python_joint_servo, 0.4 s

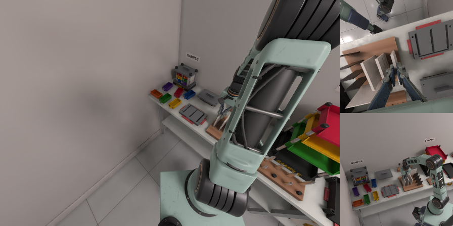R joints 22 24 -8 114 5 42 14, 413 -213 88, 0 0 -100, 74 68 0, 7. Torso joints 338. Base. Camera -4 131 647, 63 -3 -78, -6 -100 0
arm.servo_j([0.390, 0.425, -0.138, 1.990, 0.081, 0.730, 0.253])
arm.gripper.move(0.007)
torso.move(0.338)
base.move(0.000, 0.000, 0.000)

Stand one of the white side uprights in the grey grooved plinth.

arm.servo_j([0.389, 0.420, -0.139, 1.988, 0.080, 0.736, 0.254])
arm.gripper.move(0.000)
